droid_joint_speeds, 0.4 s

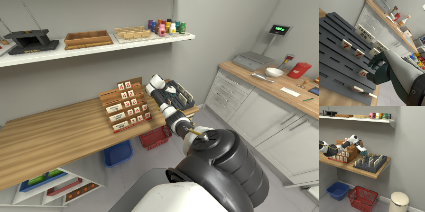R joints 36 28 59 -18 -99 90, 456 -582 111, -2 -5 -100, -34 -94 5, 18, tips 15 30 125, 24 63 126, 6 63 125, -10 40 66, -21 39 59. Torso joints 441. Base. Head -45 46. Camera 50 -63 686, 49 -49 -72, -70 -71 0

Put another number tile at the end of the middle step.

[0.00, -0.01, -0.06, 0.00, 0.06, 0.02, 0.81, 0.000, 0.000, 0.000, 0.000, 0.000, 0.000, 0.000, 0.000, 0.000, 0.000, 0.000, 0.000, 0.000, 0.000, 0.000, 0.000, 0.000, 0.000, 0.000, 0.00, 0.00]
